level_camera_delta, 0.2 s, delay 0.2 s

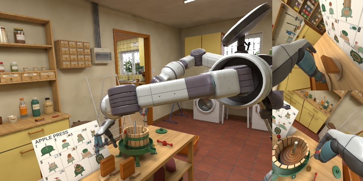R 41 340 1237, 0 100 -4, -80 2 59, 1, tips 22 43 153, 25 72 155, 9 56 78. L -194 464 937, 24 94 -23, 66 2 75, 77, tips 21 8 153, 21 -124 154, 9 -54 93. Camera 628, -1 14 99, 100 5 0

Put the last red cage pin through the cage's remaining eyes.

R500500500500500500499t503515496i502485495m500500500 L499505498499499500501t500500500i500500500m500500500
